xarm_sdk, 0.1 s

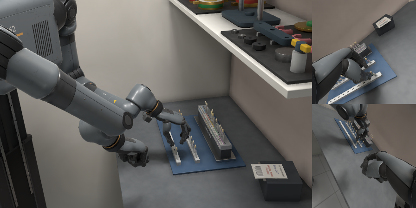R 442 -18 157, 1 0 -100, 46 89 0, 0, tips 36 77 95, 30 110 121, 6 41 65, -13 37 59. L 468 268 98, 7 5 -100, -81 -58 -8, 24, tips 23 -30 124, 25 -64 125, 6 -76 125, -15 -76 121. Base. Camera 890 -783 804, -38 81 -44, 91 41 -4
right.set_servo_cartesian([442.1, -18.4, 157.5, 179.8, 0.4, 152.7])
right.set_gripper_position(0)
right.move_thumb(35.6, 77.0, 94.8)
right.move_index(29.5, 110.1, 120.9)
right.move_middle(5.6, 40.5, 64.6)
right.move_ring(-13.0, 37.4, 59.4)
left.set_servo_cartesian([468.1, 268.2, 98.2, -175.3, -0.2, -54.7])
left.set_gripper_position(210)
left.move_thumb(23.4, -29.9, 124.2)
left.move_index(25.1, -64.4, 124.7)
left.move_middle(5.6, -75.8, 124.8)
left.move_ring(-15.2, -76.1, 121.1)
base.move(0.0, 0.0, 0.0)

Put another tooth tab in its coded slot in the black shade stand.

right.set_servo_cartesian([442.2, -18.1, 157.4, 179.8, 0.4, 152.7])
right.move_index(29.4, 110.1, 120.9)
right.move_middle(5.6, 40.3, 65.0)
right.move_ring(-12.8, 37.3, 59.4)
left.set_servo_cartesian([468.3, 268.3, 88.9, -175.3, -0.2, -54.7])
left.set_gripper_position(209)
left.move_thumb(23.2, -29.3, 124.1)
left.move_index(24.8, -65.1, 124.8)
left.move_middle(5.6, -75.4, 124.8)
left.move_ring(-15.7, -76.1, 121.1)
